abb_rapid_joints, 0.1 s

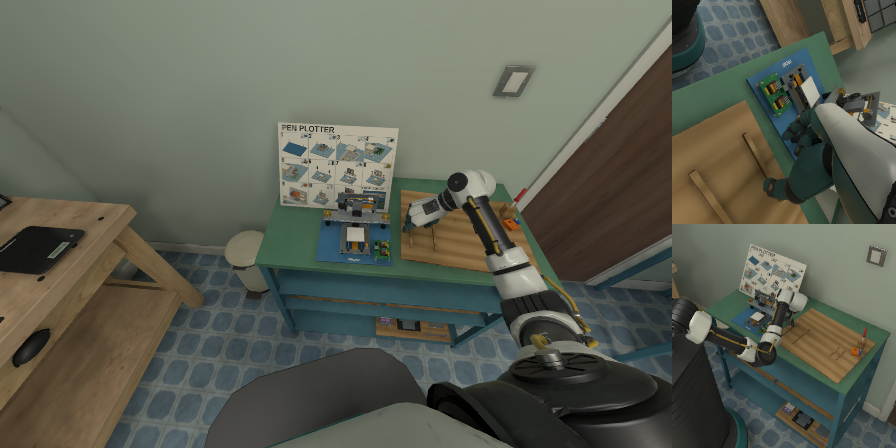R joints 19 44 93 73 -89 -85, 473 -402 77, 29 -14 -95, 8 99 -12, 36, tips 15 12 125, 15 82 125, 7 43 74, -10 40 66, -22 39 59. Torso joints 358. Base. Head -15 48. Camera 82 -26 655, 62 -17 -76, -26 -97 0
MoveAbsJ [18.7,43.9,93.1,72.5,-89.5,-85.4], vmax, fine, tool0;
g_MoveTo 35.9;
Set_thumb [14.9,11.7,124.7];
Set_index [15.2,81.7,125.4];
Set_middle [6.6,43.5,74.2];
Set_ring [-9.9,40.0,66.0];
Set_little [-21.6,38.7,59.3];
Set_torso [357.8];
Set_base [0.0,0.0,0.0];
Set_head [-14.9,48.0];

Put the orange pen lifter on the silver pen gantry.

MoveAbsJ [19.8,43.2,92.3,71.5,-93.0,-90.1], vmax, fine, tool0;
g_MoveTo 36.2;
Set_thumb [14.9,11.5,124.7];
Set_index [15.2,81.9,125.4];
Set_middle [6.6,43.5,74.3];
Set_ring [-9.9,39.9,66.0];
Set_little [-21.5,39.4,59.1];
Set_base [0.1,-0.1,0.0];
